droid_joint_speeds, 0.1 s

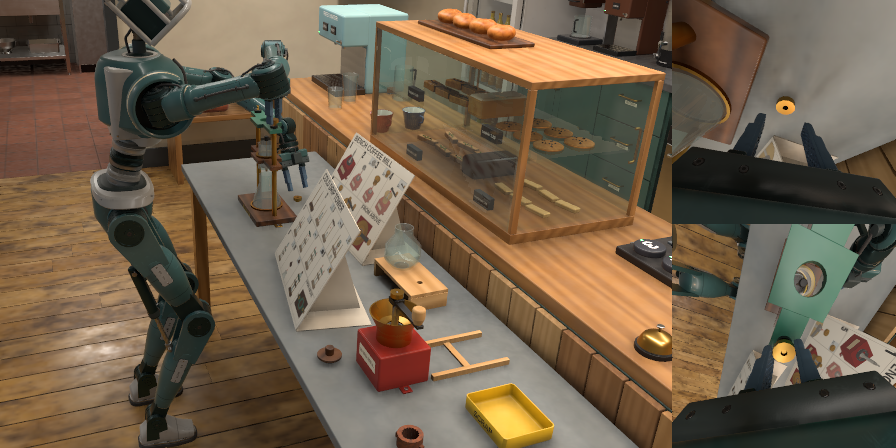R joints 109 32 -93 107 107 -92 -48, 404 -92 345, 1 0 -100, 84 55 0, 29. L joints 75 23 -104 74 -88 47 -27, 532 47 56, 11 -36 -92, 97 25 1, 50. Torso joints 430. Base. Camera -238 -2161 982, 35 84 -42, 93 -37 3

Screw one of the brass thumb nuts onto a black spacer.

[0.25, -0.04, -0.30, -0.02, 0.16, 0.20, 1.99, 0.85, 0.00, 0.00, 0.00, 0.00, 0.00, 0.00, -0.01, 0.54, 0.001, 0.000, 0.000, 0.00]
